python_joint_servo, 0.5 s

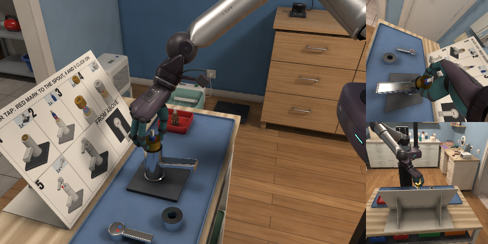R joints 48 65 58 93 140 -26 146, 605 13 138, 0 1 -100, 69 73 1, 33, tips 16 22 124, 24 71 125, 7 70 125, -10 43 56, -22 42 51. Torso joints 817. Base. Camera 477 631 614, 7 -83 -56, -100 -8 0
arm.servo_j([0.832, 1.140, 1.018, 1.617, 2.447, -0.450, 2.549])
arm.gripper.move(0.033)
arm.move_thumb(0.016, 0.022, 0.124)
arm.move_index(0.024, 0.071, 0.125)
arm.move_middle(0.007, 0.070, 0.125)
arm.move_ring(-0.010, 0.043, 0.056)
arm.move_little(-0.022, 0.042, 0.051)
torso.move(0.817)
base.move(0.000, 0.000, 0.000)

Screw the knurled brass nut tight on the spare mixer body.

arm.servo_j([0.831, 1.137, 1.015, 1.618, 2.448, -0.447, 2.551])
arm.gripper.move(0.045)
arm.move_thumb(0.016, 0.015, 0.124)
arm.move_index(0.024, 0.077, 0.126)
arm.move_middle(0.007, 0.077, 0.126)
arm.move_ring(-0.010, 0.042, 0.058)
arm.move_little(-0.022, 0.041, 0.052)
